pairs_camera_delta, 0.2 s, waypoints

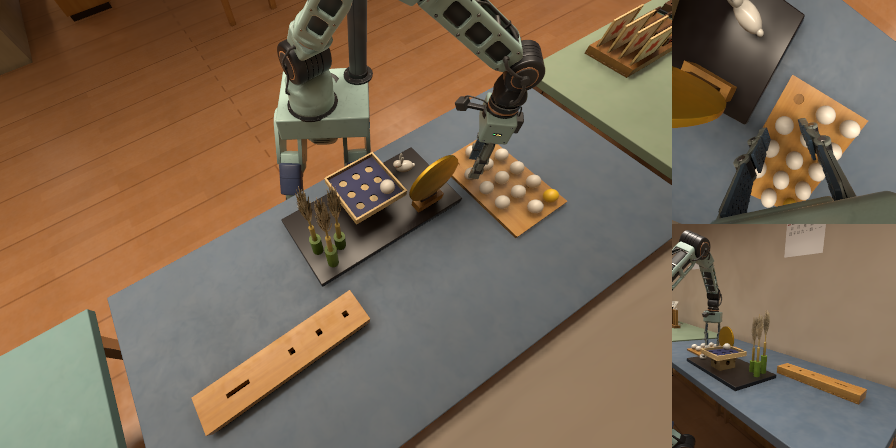R 365 -161 847, 7 47 88, 21 -87 45, 52. Base. Camera 772, -8 -47 -88

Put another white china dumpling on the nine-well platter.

position x=+1 y=+7 z=+13 | base forward=+0 left=+0 turn_left=+0.0
